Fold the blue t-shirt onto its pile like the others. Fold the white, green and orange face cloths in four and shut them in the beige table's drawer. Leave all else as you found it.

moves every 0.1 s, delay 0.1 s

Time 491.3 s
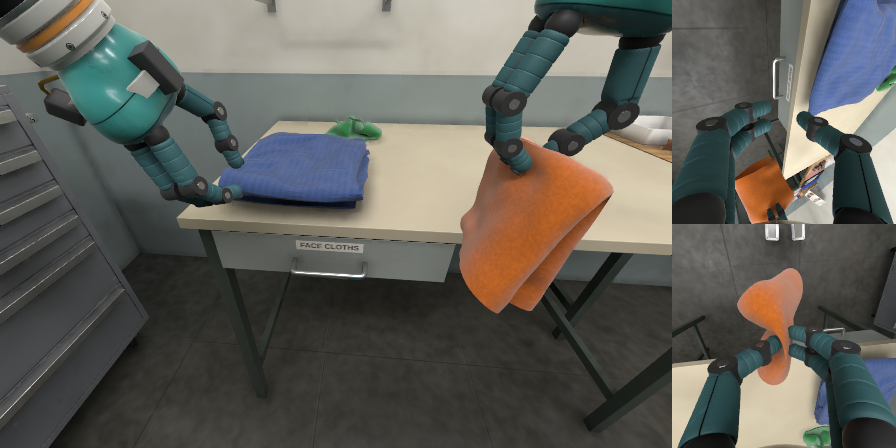C534 R544518307490600501401490511005t500490643i512511645m488511645e610453263 L470529322534584543509452587028t500523645i512478647m488478646e384458271 E506534

hold
hold
hold
hold
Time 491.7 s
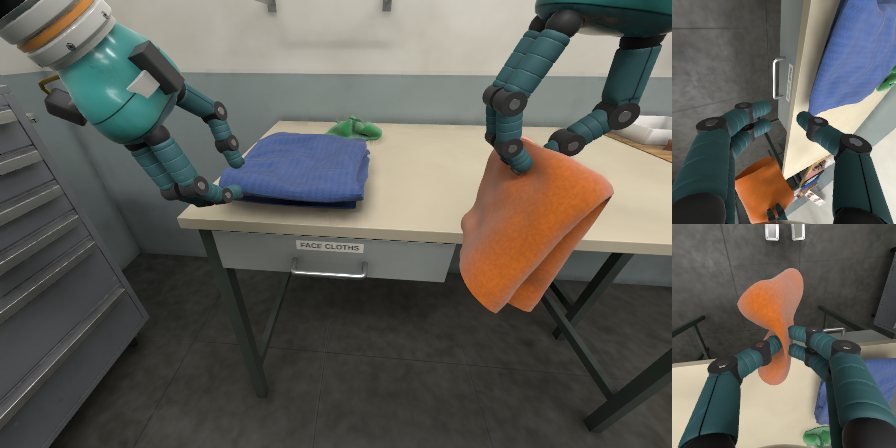C534 R545518307490600501401490511005t500490643i512511645m488511645e610453263 L470529322534584543509452587028t500523645i512478647m488478646e384458271 E506534

hold
hold
hold
L502506500502499501500
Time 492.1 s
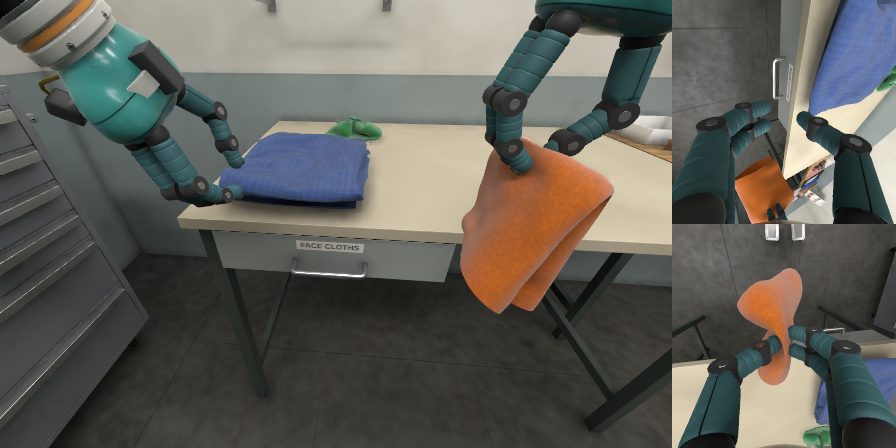C534 R545518307490600501401490511005t500490643i512511645m488511645e610453263 L470529322534584543509452587028t500523645i512478647m488478646e384458271 E506534

L505514499505498501500t500501500i500499500m500499500
L508523499507498502500
L510529500509497503500t500502500
L511531500511497503500t500501500m500499500
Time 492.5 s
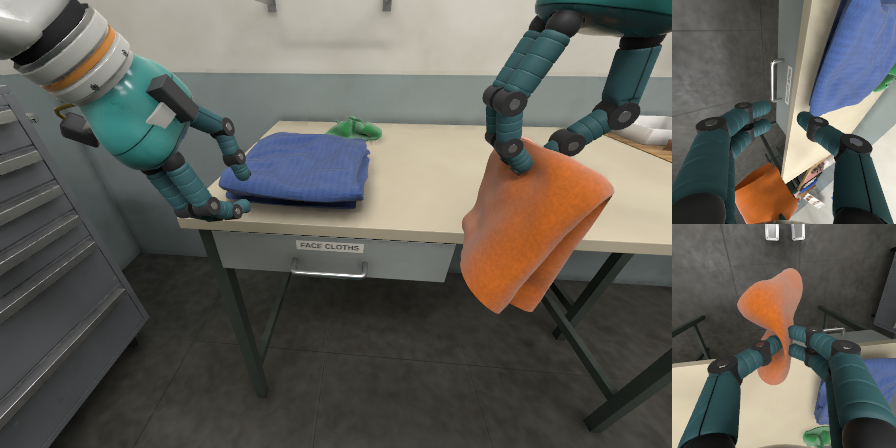C534 R545518307490600501401490511005t500490643i512511645m488511645e610453263 L472535321531581549508447584029t500523645i512477647m488478646e386464273 E506534

L511530500512497503500t500501500i500499500m500499500
L511530501512496503500t500501500m500499500
L512530502511496503500i500498500m500498500
L512530502511496503500t500501500i500499500
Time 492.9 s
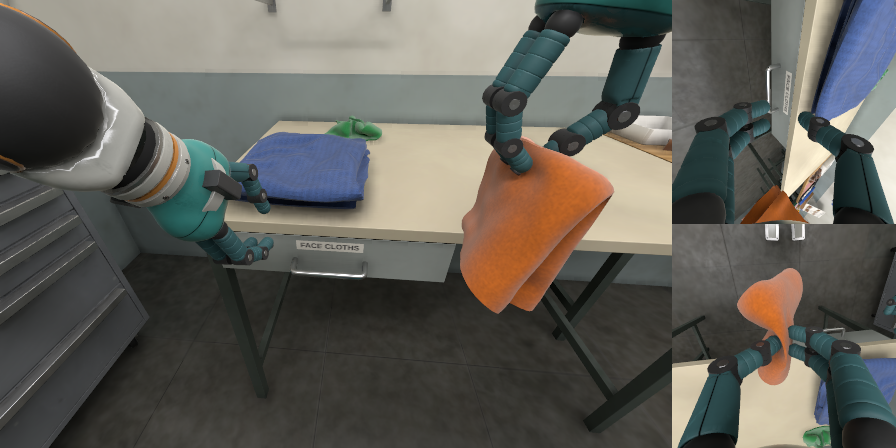C534 R545518307490600501401490511005t500490643i512511645m488511645e610453263 L477548322525573563507434575031t500525645i512476647m488477646e393480277 E506534

L512530502512496503500
L512530502512497502500
L513529504512497501500
L513529506511497501500
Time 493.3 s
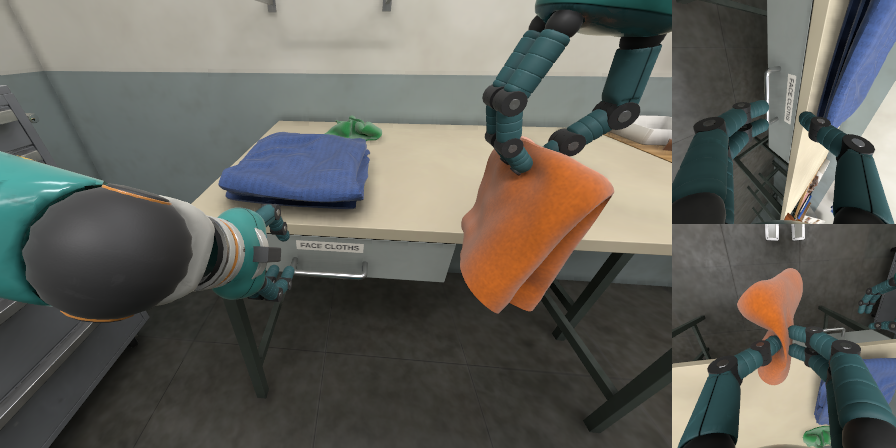C534 R545518307490600501401490511005t500490643i512511645m488511645e610453263 L482562323518562576506422563033t500526645i512475647m488475646e402497277 E506534

L513529508510497501500
L513528511511498501500
L513527512511498500500
L513525514510497500500
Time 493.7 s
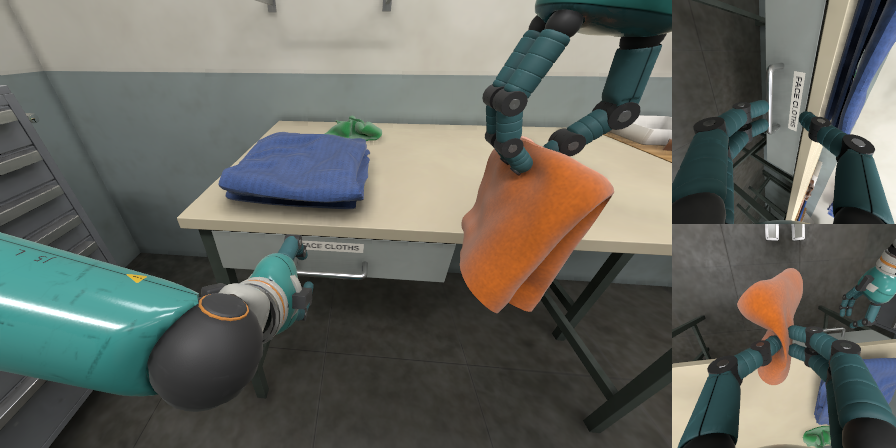C534 R545518307490600501401490511005t500490643i512511645m488511645e610453263 L488574327514549586505413549033t500526645i512475647m488475646e414511274 E506534

L513524515509497500500
L511520514508498500500
L508516511506499500500
L506511508505499500500
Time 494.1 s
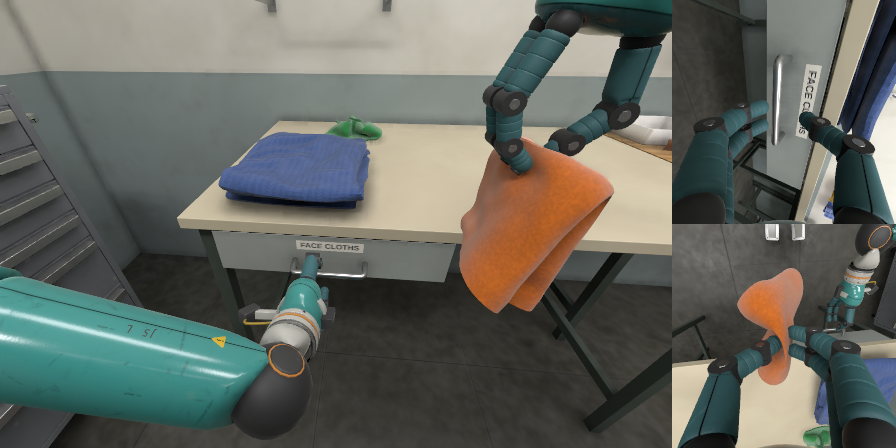C534 R545518307490600501401490511005t500490643i512511645m488511645e610453263 L494584333511536593503407536033t500526645i512475647m488475646e426521270 E506534

L504508505503499500500
L502504503
hold
hold
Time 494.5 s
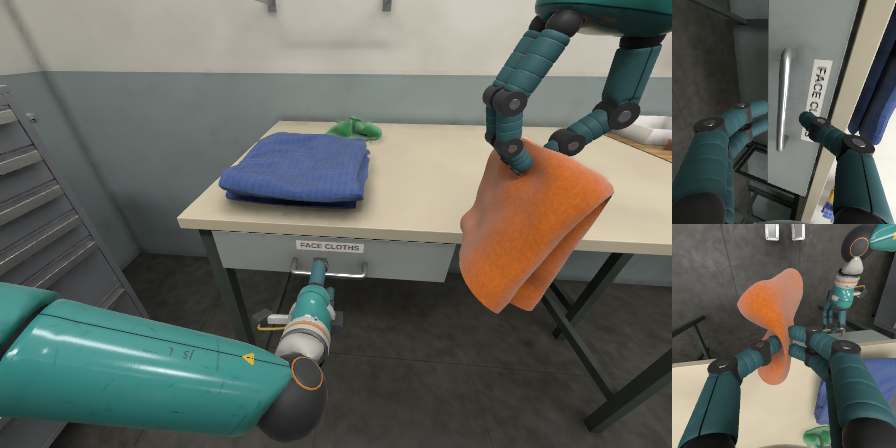C534 R545518307490600501401490511005t500490643i512511645m488511645e610453263 L495588336510532594503405531033t500526645i512475647m488475646e432523268 E506534

hold
hold
hold
hold
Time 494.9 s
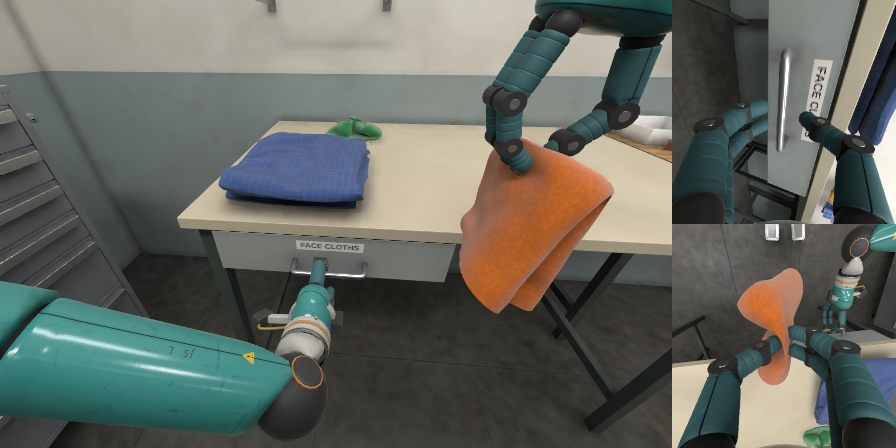C534 R545518307490600501401490511005t500490643i512511645m488511645e610453263 L496588336510532594503405532033t500526645i512475647m488475646e432523268 E506534

hold
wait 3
L500501503
L500502506
L501503508
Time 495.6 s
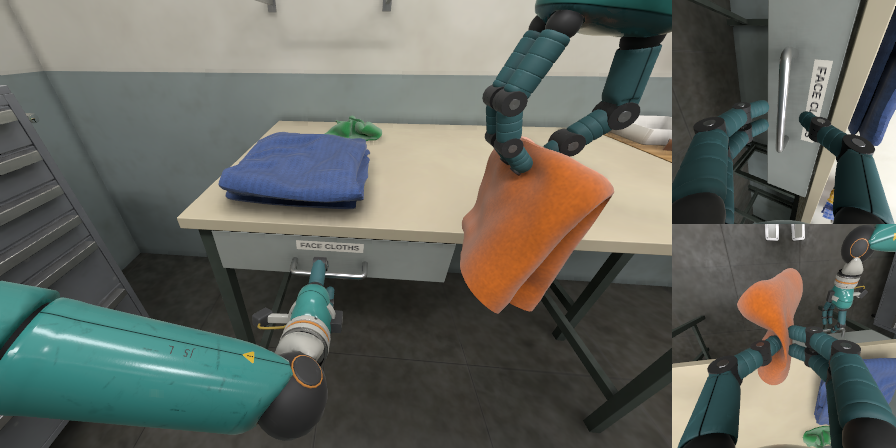C534 R545518307490600501401490511005t500490643i512511645m488511645e610453263 L495588337510532594503405532033t500526645i512475647m488475646e432523268 E506534

L502504510i500501500
L502504511m500501500
L501504511
L501504510
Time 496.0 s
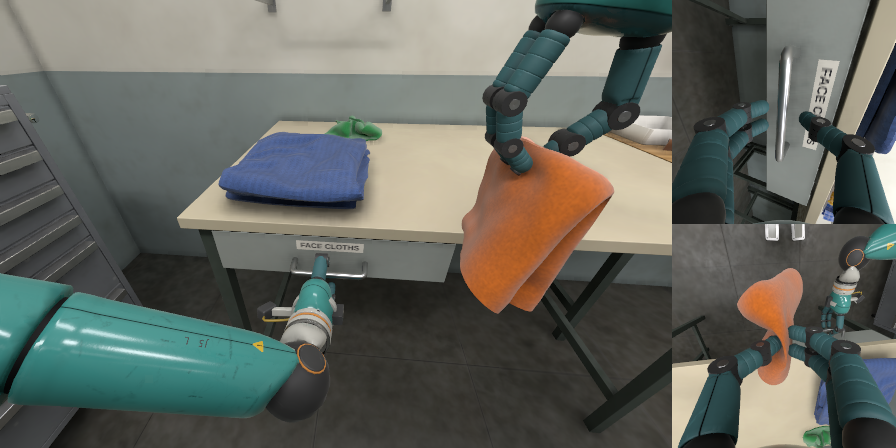C534 R545518307490600501401490511005t500490643i512511645m488511645e610453263 L496589341510532594503405532033t500526645i512476647m488475646e435523269 E506534

L501503508
L501502505i500499500
L501501504
hold
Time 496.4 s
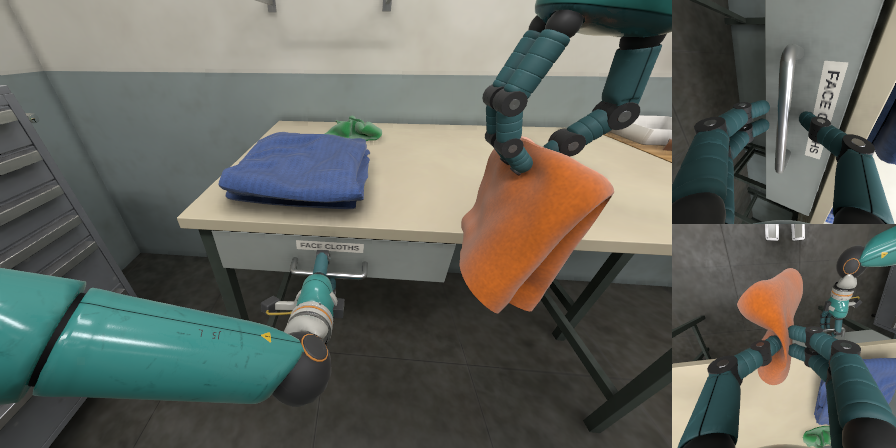C534 R545518307490600501401490511005t500490643i512511645m488511645e610453263 L496591344510532594503405532033t500526645i512476647m488476646e438523269 E506534

hold
hold
Lt500495500i500505500m500504500
hold
L500500500501500500500i500505500m500504500
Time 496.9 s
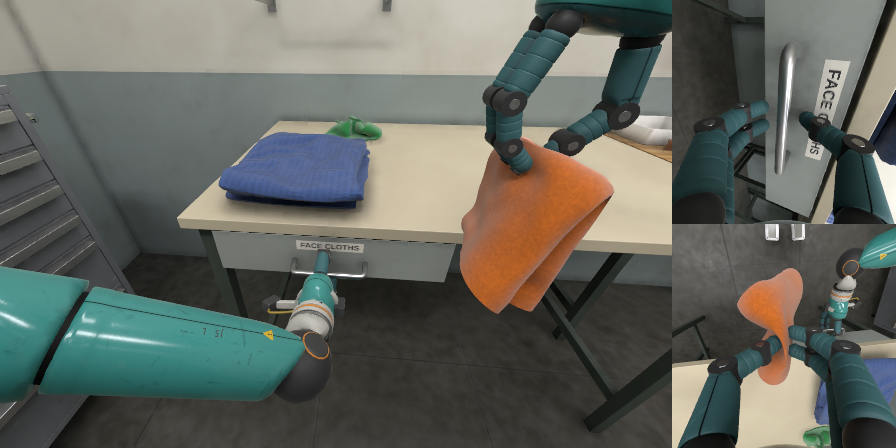C534 R545518307490600501401490511005t500490643i512511645m488511645e610453263 L496591345510532594503405532032t500525645i512476647m488476646e438523269 E506534

Lt500495500i500505500m500504500
Lt500495500i500505500m500504500
Li500505500m500504500
Lt500495500i500505500m500504500
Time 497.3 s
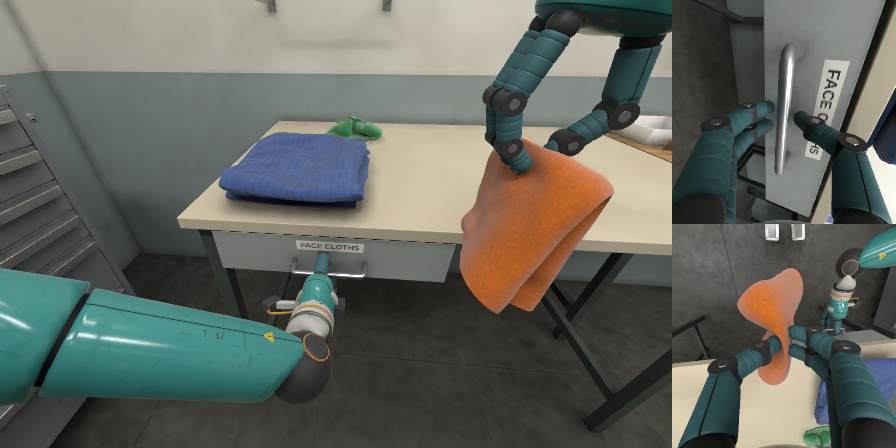C534 R545518307490600501401490511005t500490643i512511645m488511645e610453263 L496591345510531595503405531020t500518645i512482647m488481646e439524269 E506534

Lt500495500i500505500m500504500
Li500505500m500504500
Lt500495500i500505500m500504500
Lt500495500i500505500m500504500
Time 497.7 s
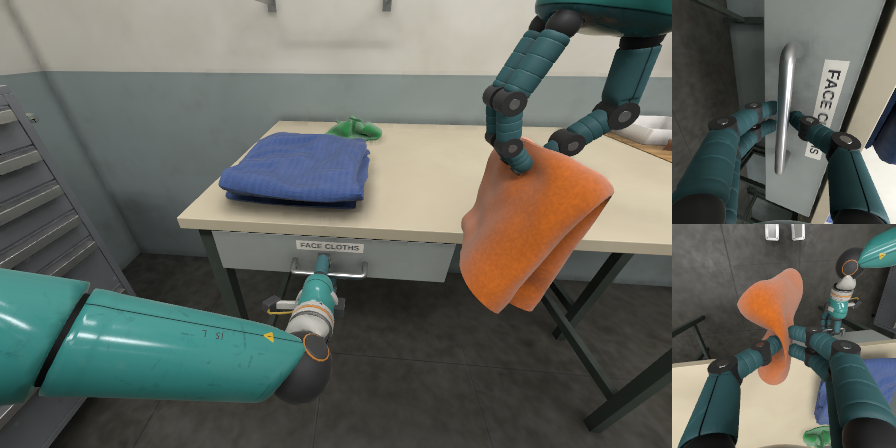C534 R545518307490600501401490511005t500490643i512511645m488511645e610453263 L496591345510531595503405531009t500513645i512488647m488486646e439524269 E506534

Li500506500m500505500
Lt500495500i500505500m500505500
Lm500505500
Lm500505500
